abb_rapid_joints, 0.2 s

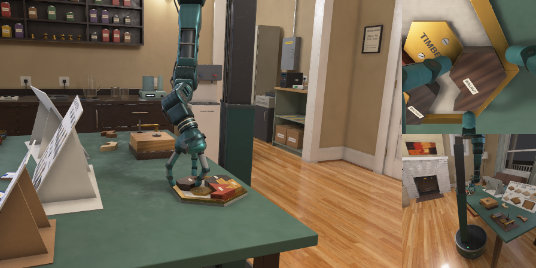R joints -80 13 70 37 -63 113, 91 415 34, 0 1 -100, 72 -69 -1, 87, tips 0 -31 152, 46 27 153, -62 36 152. Torso joints 837. Base. Camera 145 1429 386, -8 -98 -20, -100 8 3
MoveAbsJ [-80.3,13.4,70.4,36.5,-63.3,113.1], vmax, fine, tool0;
g_MoveTo 87.4;
Set_thumb [0.0,-30.9,151.5];
Set_index [46.0,26.6,152.9];
Set_middle [-62.3,36.0,152.2];
Set_torso [837.3];
Set_base [0.0,0.0,0.0];

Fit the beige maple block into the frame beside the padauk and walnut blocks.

g_MoveTo 85.7;
Set_thumb [0.0,-31.5,152.5];
Set_index [44.3,25.1,152.9];
Set_middle [-62.4,35.4,152.3];
Set_base [0.2,0.0,0.0];
